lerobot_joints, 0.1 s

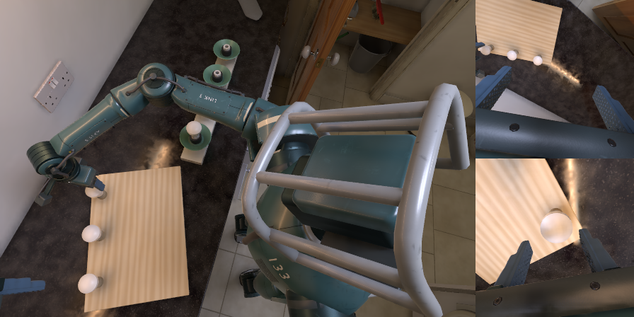R joints 94 30 -107 64 -80 79 -41, 588 -231 119, 0 -1 -100, 96 -29 0, 64. L joints 152 5 -135 50 -24 110 -148, 447 102 546, 0 0 -100, 0 100 0, 110. Torso joints 491. Base. Camera 227 49 903, -11 -38 -92, -99 12 7
{"right_j1.pos": 94.3, "right_j2.pos": 30.2, "right_j3.pos": -106.6, "right_j4.pos": 63.7, "right_j5.pos": -80.4, "right_j6.pos": 79.0, "right_j7.pos": -40.9, "right_grip.pos": 58, "left_j1.pos": 152.0, "left_j2.pos": 4.6, "left_j3.pos": -134.8, "left_j4.pos": 50.4, "left_j5.pos": -24.1, "left_j6.pos": 110.1, "left_j7.pos": -148.2, "left_grip.pos": 100, "t1.pos": 491.0, "forward.pos": 0.0, "left.pos": 0.0, "turn_left.pos": 0.0}

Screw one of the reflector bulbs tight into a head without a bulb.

{"right_j1.pos": 93.3, "right_j2.pos": 29.5, "right_j3.pos": -106.6, "right_j4.pos": 62.4, "right_j5.pos": -80.7, "right_j6.pos": 78.3, "right_j7.pos": -41.3, "right_grip.pos": 58, "left_j1.pos": 151.9, "left_j2.pos": 4.6, "left_j3.pos": -134.8, "left_j4.pos": 50.3, "left_j5.pos": -24.1, "left_j6.pos": 110.1, "left_j7.pos": -148.2, "left_grip.pos": 100, "t1.pos": 491.0, "forward.pos": -0.2, "left.pos": 0.1, "turn_left.pos": 0.0}
